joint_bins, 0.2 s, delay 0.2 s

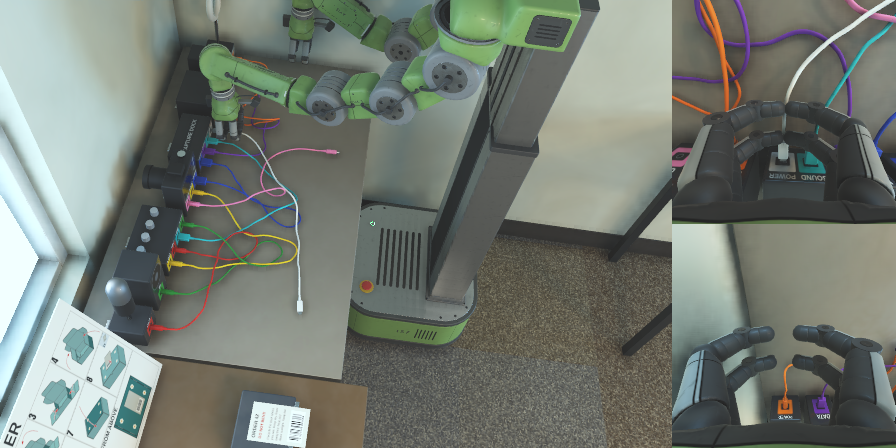R joints 12 -8 32 92 114 156 12, 441 -273 74, 0 0 -100, 0 100 0, 17, tips 18 -17 131, 18 17 130, -18 17 131, -18 -16 131. L joints -19 37 11 44 143 118 70, 582 14 28, -10 -2 -99, -2 100 -2, 0, tips 19 8 131, 18 -6 132, -18 -8 131, -18 8 131. Torso joints 706. Base. Camera 272 1160 1337, 0 -57 -82, -99 -11 8

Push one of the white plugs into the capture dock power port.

128 129 127 127 128 128 128 36 128 128 128 128 128 128 128 128 128 128 128 128 129 136 122 121 131 122 130 0 128 127 127 128 129 127 128 129 127 128 127 127 128 128 128 128
